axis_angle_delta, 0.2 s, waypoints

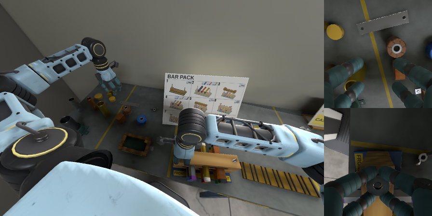R 277 43 127, 0 0 -100, 92 40 0, 1, tips 19 -8 130, 19 9 130, -19 10 129, -19 -10 130. L 401 511 181, 0 0 -100, 1 -100 0, 38, tips 19 27 131, 19 -26 131, -19 -27 131, -19 27 132. Base. Head 29 50. Camera 121 40 580, 57 31 -76, 48 -88 0

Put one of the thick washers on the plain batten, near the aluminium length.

right position: 0.1 0.0 -0.6; rotation: 0.88 -0.48 0.02 0.1; gripper: 0.0; thumb: -0.2 0.7 -0.3; index: 0.2 -1.2 -0.5; middle: 0.2 -1.2 -0.5; ring: 0.2 1.2 -0.5
left position: 0.0 0.0 0.0; rotation: 0.99 0.10 -0.08 0.1; gripper: 3.8; thumb: 0.0 0.0 0.0; index: 0.0 0.0 0.0; middle: 0.0 0.0 0.0; ring: 0.0 0.0 0.0
base: 0.0 0.0 0.0
